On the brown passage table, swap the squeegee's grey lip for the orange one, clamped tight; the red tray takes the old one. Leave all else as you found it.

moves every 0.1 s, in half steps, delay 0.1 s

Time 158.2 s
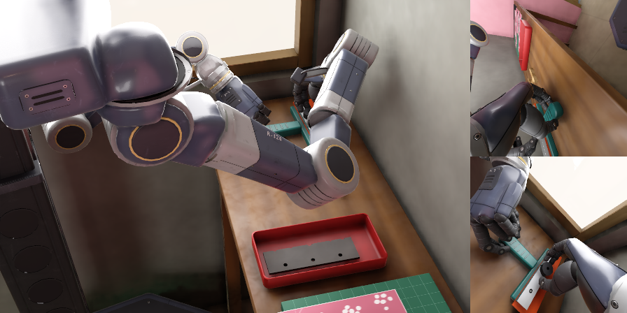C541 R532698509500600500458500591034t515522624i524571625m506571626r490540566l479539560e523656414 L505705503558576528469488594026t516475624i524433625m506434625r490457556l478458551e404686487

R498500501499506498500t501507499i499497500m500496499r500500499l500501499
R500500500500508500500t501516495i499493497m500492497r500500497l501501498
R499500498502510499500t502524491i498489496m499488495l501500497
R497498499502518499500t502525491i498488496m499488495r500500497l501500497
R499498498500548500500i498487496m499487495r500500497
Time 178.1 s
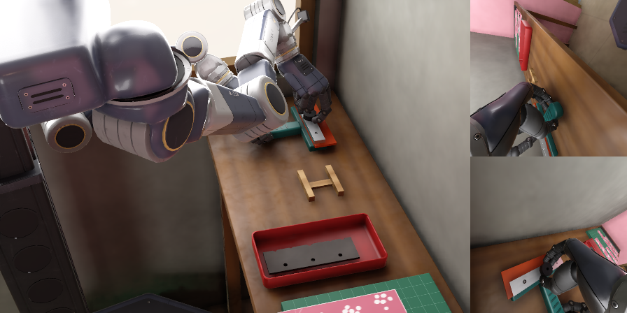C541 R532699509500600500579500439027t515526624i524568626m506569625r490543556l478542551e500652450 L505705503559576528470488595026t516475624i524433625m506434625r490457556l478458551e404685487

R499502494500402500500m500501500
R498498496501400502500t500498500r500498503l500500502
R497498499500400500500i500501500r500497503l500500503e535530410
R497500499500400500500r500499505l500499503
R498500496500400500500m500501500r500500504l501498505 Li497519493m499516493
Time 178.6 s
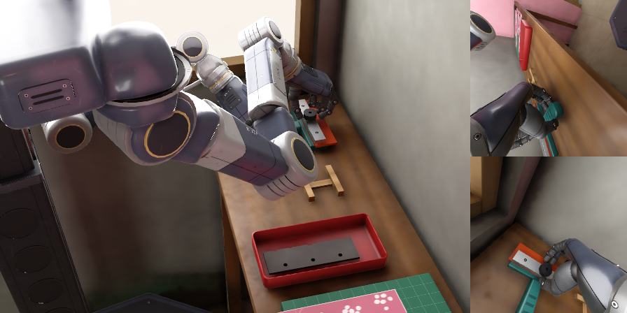C541 R532699509500600500596500528033t515523624i524571626m506571625r490540559l478542553e510664427 L505705503559576528470488595026t516475624i524433625m506434625r490457556l478458551e404686487

R499498498501400502500r500500503l500499503e525508425
R499498498501400502500r500500502
R502498499501400502500r500500502l500500502
R500498500501402502500r500500502
R502498499503406501500r500500502
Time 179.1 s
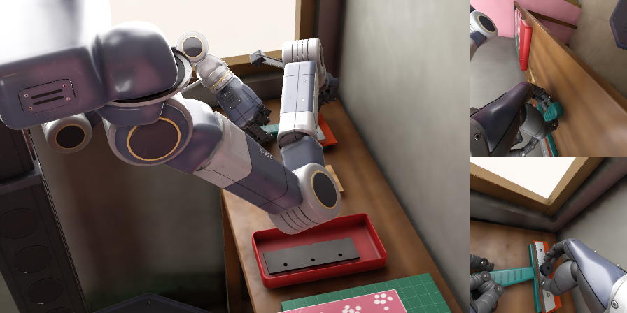C541 R531699509500600499532501595034t514523624i524571626m506572625r490540563l478540558e517665409 L505705503558576528470488595026t516475624i524433625m506434625r490457556l478458551e404686487

R502498499501410502500r500500502
R502498499501410502500l501499501
R498496501503432501500
R498496501503470501500
hold
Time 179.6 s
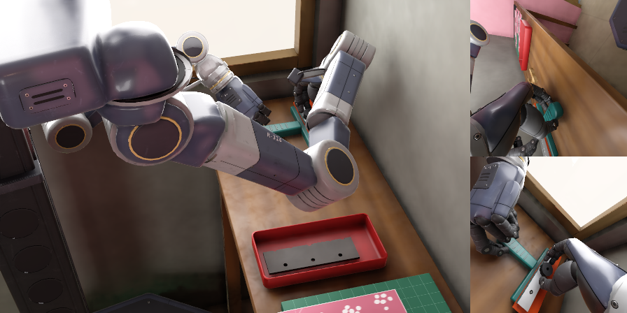C541 R532699509500600500459500591034t514523624i524571626m506572625r490540566l479539560e523657413 L505705503558576528470488595026t516475624i524433625m506434625r490457556l478458551e404686487

hold
hold
R500498500498502501500t501504500i500494500m500495500
R500498500498504501500t501510500m500489500e504494500
R499498498500506500500i500494500m500493500e504496496
R499500498500506500500t500498500i500499500m500498500
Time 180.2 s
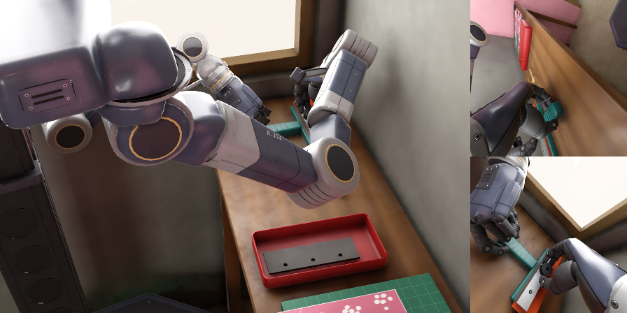C541 R532699509499600500460500592026t515526624i524567626m506567625r490540566l479539560e524656413 L505705503558576528470488595026t516475624i524433625m506434625r490457556l478458551e404686487

R499500498500510500500t501508497i499494498m500496497r500500499l500500499
R499500498499520498500t502518494i498489497m500491496r500500497l500500497
R498500496499548498500t503527491i498486496m500488495
R498498496500576500500t503525491i498487496r500500497l501500497
R498498496500588500500i498486495m499488495r500500497l501501497
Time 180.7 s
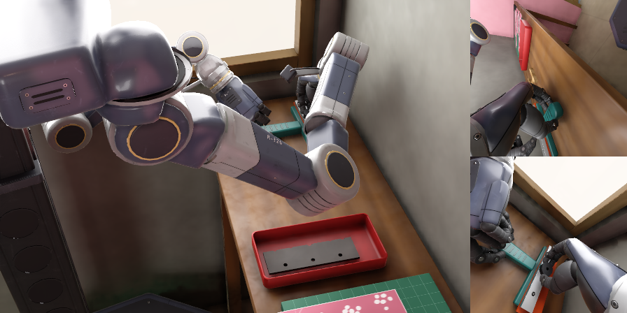C541 R532699509500600499480501598022t515528624i524565625m506565625r490540563l479539557e523658410 L505705503558576528470488595026t516475624i524433625m506434625r490457556l478458551e404686487

R497498499500590500500
R498498501499592498500r500500497l500500498
R498498501499596498500r500500497l500500498
R500498500499600498500e479504556 Lt503466487
R500498500499602498500
